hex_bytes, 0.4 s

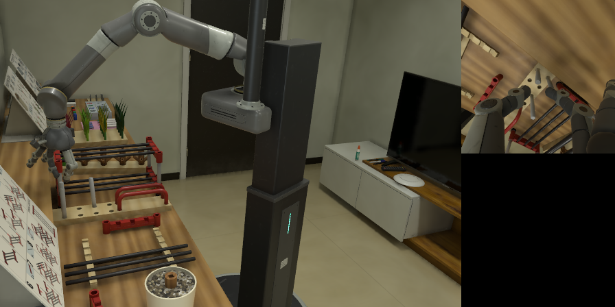R -547 651 1376, 0 100 0, -85 0 52, 27, tips 0 -26 175, 30 124 157, 0 24 178, -30 124 157. Base. Camera 846, 2 36 93, 100 -6 0

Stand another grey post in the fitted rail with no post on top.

8067F38D98017ED7E0D1A800800800800800800800800800800800800800800800
